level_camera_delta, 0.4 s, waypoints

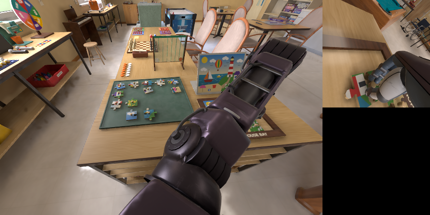R 494 476 368, 1 100 2, 71 0 -70, 15, tips 12 22 105, 19 48 107, 5 51 105, -9 35 51, -18 34 46. Base. Head -60 48. Camera 510, 0 74 67, 100 0 0

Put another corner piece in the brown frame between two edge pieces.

R490479500500495500517t500495500i501514498m500511499r500499503l500500502 B500500500
